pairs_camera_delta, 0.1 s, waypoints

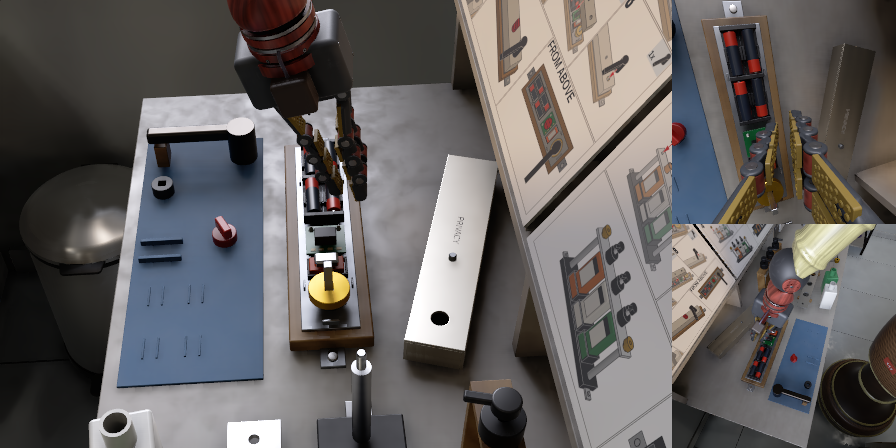R 8 -49 905, 29 62 73, 96 -17 -24, 13. Camera 707, -2 -69 -72

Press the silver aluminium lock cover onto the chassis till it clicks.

position x=+44 y=+30 z=-16 rotation rx=+4.5 ry=+4.4 rz=+2.3 grip=+36
